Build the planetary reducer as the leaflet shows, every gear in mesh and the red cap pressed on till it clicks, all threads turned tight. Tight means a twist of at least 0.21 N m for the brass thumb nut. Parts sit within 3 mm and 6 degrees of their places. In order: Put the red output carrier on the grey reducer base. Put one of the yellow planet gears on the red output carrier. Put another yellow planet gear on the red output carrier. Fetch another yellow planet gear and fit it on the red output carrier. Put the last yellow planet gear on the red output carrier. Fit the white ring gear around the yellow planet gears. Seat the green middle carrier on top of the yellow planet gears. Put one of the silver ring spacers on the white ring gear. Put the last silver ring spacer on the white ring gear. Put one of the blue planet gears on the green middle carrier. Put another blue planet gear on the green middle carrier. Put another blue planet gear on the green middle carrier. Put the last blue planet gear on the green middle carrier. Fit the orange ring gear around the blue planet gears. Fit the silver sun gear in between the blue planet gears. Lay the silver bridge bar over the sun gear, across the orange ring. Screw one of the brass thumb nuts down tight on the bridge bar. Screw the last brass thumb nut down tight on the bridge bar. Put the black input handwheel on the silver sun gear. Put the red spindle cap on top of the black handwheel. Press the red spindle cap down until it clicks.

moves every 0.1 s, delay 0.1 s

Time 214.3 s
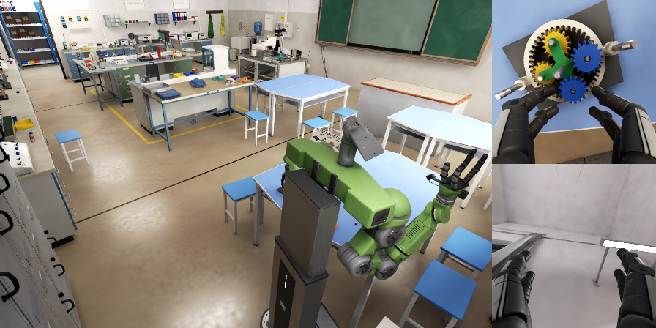C531 R687618446495401489411509454126t518426647i518574647m482574647r482426647e641737436 L576794647501600501529501404051t518534647i518466646m482467647r482533646e583748571

L499480499
L499476498
L499474499
L500474499500501500500
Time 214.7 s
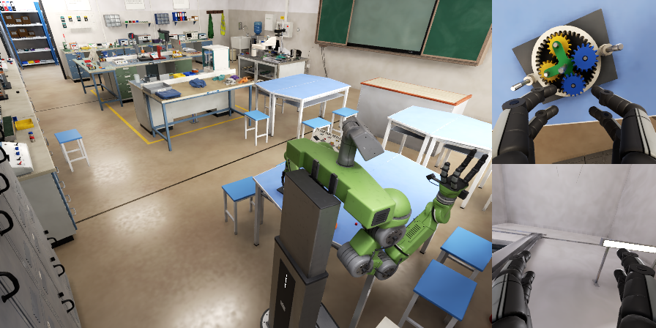C531 R687618446495401489411509454126t518426647i518574647m482574647r482426647e641737436 L576786646500600501529501404051t518534647i518466646m482467647r482533646e583746572

L505473497500506500500
L512474493499513500500
L525480486499523500500
L538486479499531500500
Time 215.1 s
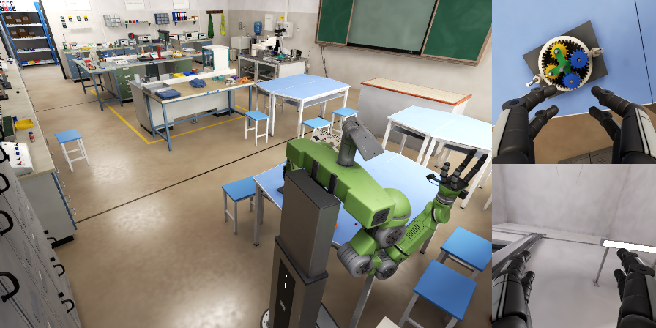C531 R687618446495401489411509454126t518426647i518574647m482574647r482426647e641737436 L578776645501600501521501402051t518534647i518466646m482467647r482533646e584742573

L542492476500534500500
L541496476500534500500
L539499478500535500500
L537499480499535500500
